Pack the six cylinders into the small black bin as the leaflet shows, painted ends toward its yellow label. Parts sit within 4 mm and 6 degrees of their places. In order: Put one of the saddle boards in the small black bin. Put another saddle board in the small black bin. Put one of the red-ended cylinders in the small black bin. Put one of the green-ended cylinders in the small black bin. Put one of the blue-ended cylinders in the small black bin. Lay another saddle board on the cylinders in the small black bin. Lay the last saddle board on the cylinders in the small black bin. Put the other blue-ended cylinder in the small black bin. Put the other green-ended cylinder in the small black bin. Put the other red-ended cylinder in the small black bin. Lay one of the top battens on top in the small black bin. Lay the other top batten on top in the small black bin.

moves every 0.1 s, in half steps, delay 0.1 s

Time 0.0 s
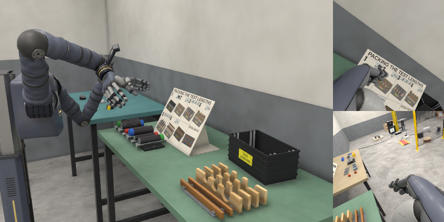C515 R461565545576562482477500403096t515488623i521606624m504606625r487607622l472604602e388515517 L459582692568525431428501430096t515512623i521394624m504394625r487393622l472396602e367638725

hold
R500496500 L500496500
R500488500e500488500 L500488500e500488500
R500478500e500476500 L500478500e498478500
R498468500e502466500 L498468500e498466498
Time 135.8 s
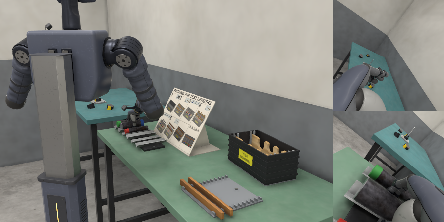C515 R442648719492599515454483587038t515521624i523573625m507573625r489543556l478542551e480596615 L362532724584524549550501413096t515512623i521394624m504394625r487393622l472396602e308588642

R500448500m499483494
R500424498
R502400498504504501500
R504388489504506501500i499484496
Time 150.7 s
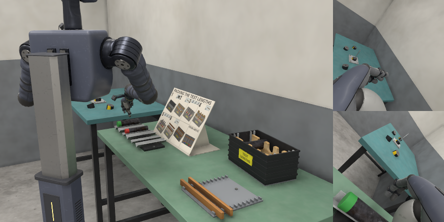C515 R434632734510596525454482587048t515515624i524578625m506578625r490540566l479539560e473581629 L382532727590524537538501408096t515512623i521394624m504394625r487393622l472396602e318588654

hold
R502500500
R502500500
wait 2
R500508498
R499520496498502500500e500498502
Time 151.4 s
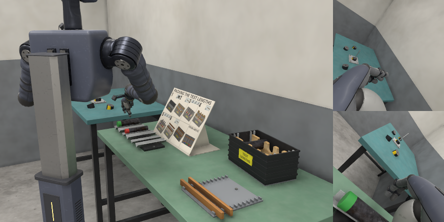C515 R435632734510596525454482587048t515515624i524578625m506578625r490540566l479539560e473581629 L383532727590524537538501408096t515512623i521394624m504394625r487393622l472396602e318588654

R499536496e499494506
R500548500e496492509
R500554500e488492511
R500552500e484492510
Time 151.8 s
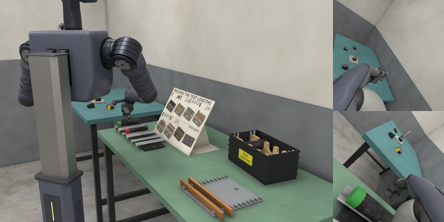C515 R434641734511597524455483588048t515515624i524578625m506578625r490540566l479539560e472580630 L383532727590524537538501408096t515512623i521394624m504394625r487393622l472396602e318589654

R500540500e486492509
R500524500e489494507
R502510500e495496503
hold
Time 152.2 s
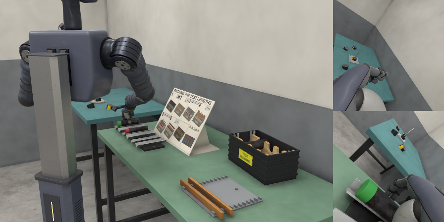C515 R435648734511596524455483588048t515515624i524578625m506578625r490540566l479539560e469578632 L382532727590524537538501408096t515512623i521394624m504394625r487393622l472396602e318589654

hold
R500500500t500505500i500496500m500496500
Rt500512500i500488500m500488500
Rt500512500i500488500
Rt500511500i500487500m500491500
